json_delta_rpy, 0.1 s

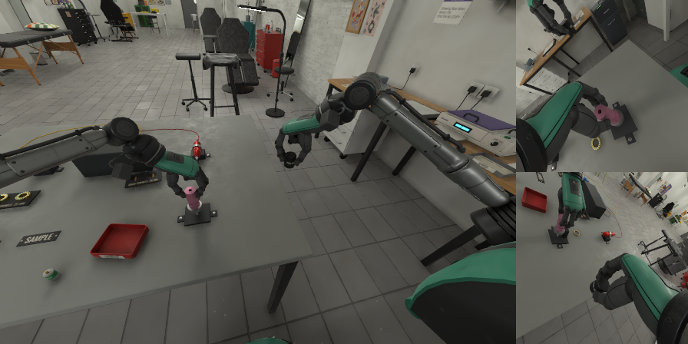R 480 -254 996, 0 -1 -100, 82 58 0, 23, tips 15 28 124, 24 65 126, 7 66 125, -10 43 56, -22 42 51. L 527 18 894, -1 1 -100, 7 100 1, 22, tips 14 -28 124, 24 -65 125, 6 -66 125, -10 -40 62, -21 -39 56. Base. Head -20 34. Camera 143 -29 1293, 69 -28 -67, -33 -94 5

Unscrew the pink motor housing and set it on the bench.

{"right": {"grip": 0.08}, "left": {"rotation": {"roll": 0.1, "pitch": -0.1, "yaw": 9.0}, "grip": 0.07, "middle": {"middle_x": 0.3, "middle_y": 1.2, "middle_z": 0.0}, "ring": {"ring_x": 0.1, "ring_y": 0.1, "ring_z": -1.7}}}
